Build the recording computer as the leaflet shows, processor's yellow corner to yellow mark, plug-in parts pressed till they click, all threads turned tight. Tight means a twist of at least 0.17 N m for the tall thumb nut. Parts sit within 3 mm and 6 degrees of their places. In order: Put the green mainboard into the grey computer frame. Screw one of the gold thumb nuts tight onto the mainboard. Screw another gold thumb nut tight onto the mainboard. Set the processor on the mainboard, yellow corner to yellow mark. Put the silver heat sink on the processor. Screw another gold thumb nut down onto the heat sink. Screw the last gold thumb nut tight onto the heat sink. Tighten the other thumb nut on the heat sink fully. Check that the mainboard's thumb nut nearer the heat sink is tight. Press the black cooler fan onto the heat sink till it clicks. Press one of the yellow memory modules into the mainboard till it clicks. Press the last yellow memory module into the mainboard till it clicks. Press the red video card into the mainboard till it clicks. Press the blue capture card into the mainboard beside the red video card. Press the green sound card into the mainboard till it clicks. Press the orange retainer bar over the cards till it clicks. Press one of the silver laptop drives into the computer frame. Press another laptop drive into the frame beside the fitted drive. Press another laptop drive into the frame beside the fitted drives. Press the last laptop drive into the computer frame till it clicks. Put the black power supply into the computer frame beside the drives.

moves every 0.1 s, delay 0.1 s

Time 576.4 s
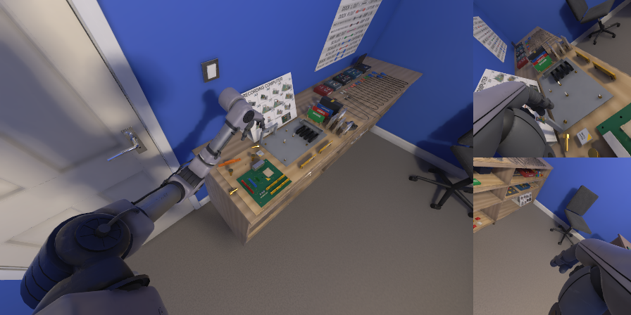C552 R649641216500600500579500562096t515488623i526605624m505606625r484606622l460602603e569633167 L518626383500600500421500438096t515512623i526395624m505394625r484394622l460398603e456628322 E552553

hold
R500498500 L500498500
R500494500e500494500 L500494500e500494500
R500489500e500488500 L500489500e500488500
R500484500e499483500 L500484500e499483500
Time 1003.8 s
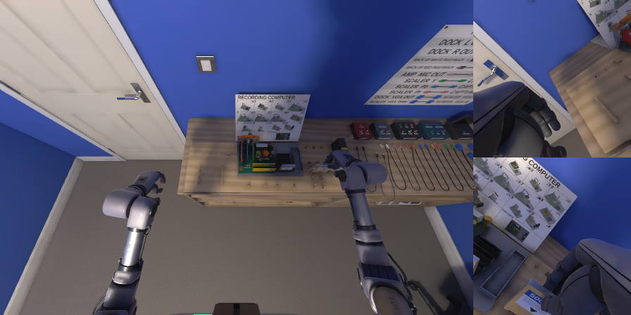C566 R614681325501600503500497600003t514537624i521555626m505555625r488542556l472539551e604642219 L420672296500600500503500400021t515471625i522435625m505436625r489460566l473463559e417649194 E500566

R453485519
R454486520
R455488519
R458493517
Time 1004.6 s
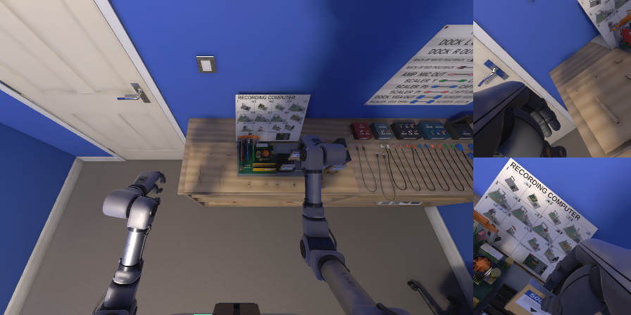C566 R578673339500600503500497600003t514537624i521555626m505555625r488542556l472539551e567650238 L420672296500600500503500400021t515471625i522435625m505436625r489460566l473463559e417650194 E500566

R493539502
R498540500
R500532499
R501522500
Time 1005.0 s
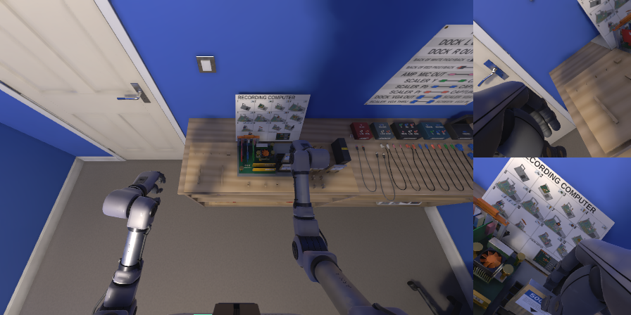C566 R574689341500600503500497600003t514537624i521555626m505555625r488542556l472539551e562651236 L420672296500600500503500400021t515471625i522435625m505436625r489460566l473463559e417649194 E500566

R500510500
hold
hold
hold
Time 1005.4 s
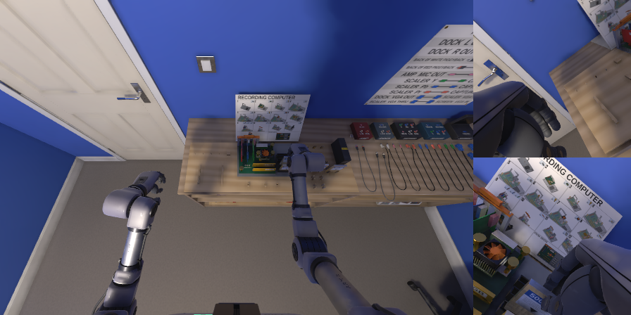C566 R574695341500600503500497600003t514537624i521555626m505555625r488542556l472539551e562651236 L420672296500600500503500400021t515471625i522435625m505436625r489460566l473463559e417649194 E500566

R500501501501500501500
R500503501502501501500t508541477m500480488r500501500l500501500
R500505500502501501500
R500506499
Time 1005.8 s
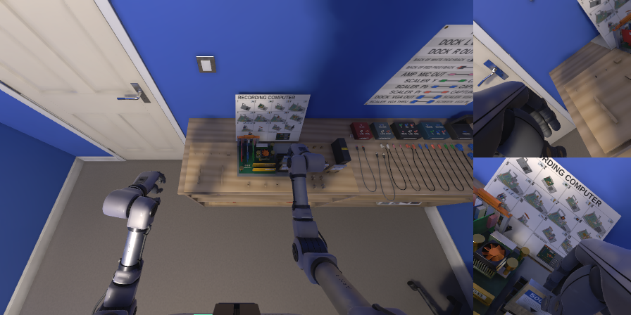C566 R574695341499600505501495600003t514537624i521555626m505555625r488543556l472540551e562651235 L420672296500600500503500400021t515471625i522435625m505436625r489460566l473463559e417649194 E500566

R500506500
R500506500
R500505500
R500505500
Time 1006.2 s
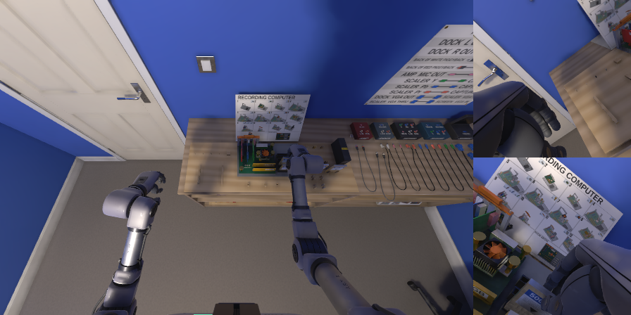C566 R574698341499600505501495600003t514537624i521555626m505555625r488543556l472540551e562652235 L420672296500600500503500400021t515471625i522435625m505436625r489460566l473463559e417649194 E500566

R500506500
R500506500
R500506500
R500505500
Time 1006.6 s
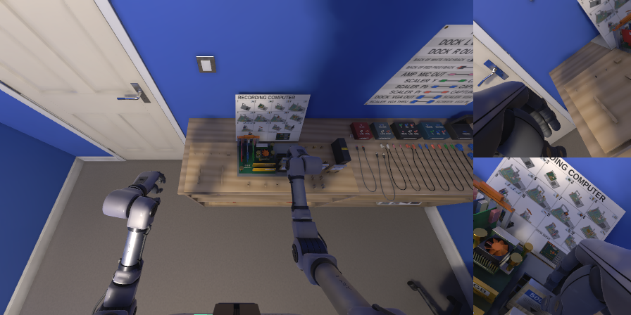C566 R574701341499600505501495600003t514537624i521555626m505555625r488543556l472540551e562652235 L420672296500600500503500400021t515471625i522435625m505436625r489460566l473463559e417649194 E500566

R500505500
R500506500
R500506500
R500505500
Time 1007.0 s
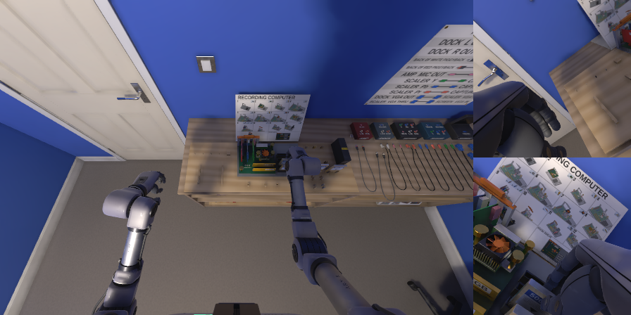C566 R574703341499600505501495600003t514537624i521555626m505555625r488543556l472540551e562651235 L420672296500600500503500400021t515471625i522435625m505436625r489460566l473463559e417649194 E500566

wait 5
R500500500
hold
hold
R500501500
R500502500499499501500
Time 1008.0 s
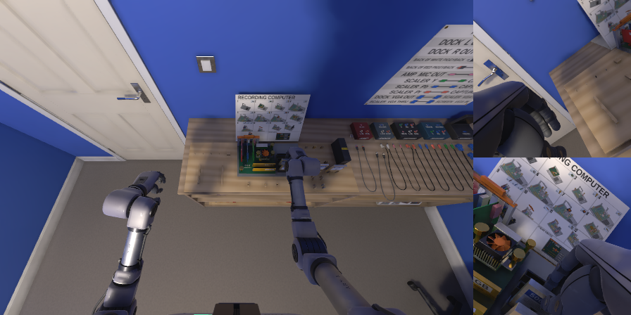C566 R574704341499600506501494600003t514537624i521555626m505555625r488543556l472540551e562651235 L420672296500600500503500400021t515471625i522435625m505436625r489460566l473463559e417649194 E500566

R500504500498499501500
R500505500
R499507498
R498509497
